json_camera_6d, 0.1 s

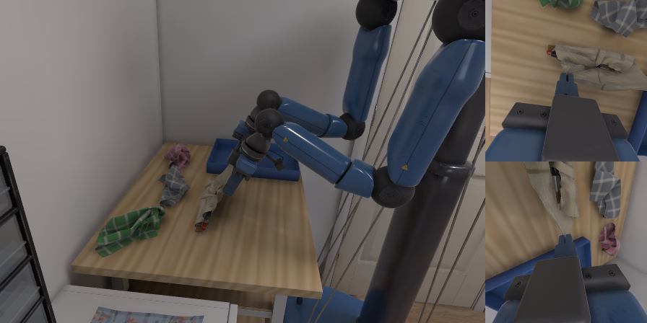R -26 -13 1084, -48 77 42, -87 -47 -14, 1. L -38 78 896, -47 78 42, 9 -43 90, 2. Base. Camera 583, 6 -90 -44
{"right": {"position": [-0.026, -0.013, 1.084], "rotation": [-0.094, 0.432, -0.897, -0.872, -0.470, -0.135], "gripper": 0.001}, "left": {"position": [-0.038, 0.078, 0.896], "rotation": [-0.877, -0.459, -0.138, 0.085, -0.433, 0.898], "gripper": 0.002}, "base": [0.000, 0.000, 0.000]}

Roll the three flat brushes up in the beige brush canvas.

{"right": {"position": [-0.027, -0.014, 1.083], "rotation": [-0.094, 0.433, -0.897, -0.872, -0.470, -0.136], "gripper": 0.000}, "left": {"position": [-0.038, 0.077, 0.895], "rotation": [-0.876, -0.462, -0.140, 0.085, -0.433, 0.897], "gripper": 0.000}, "base": [0.000, 0.000, 0.000]}
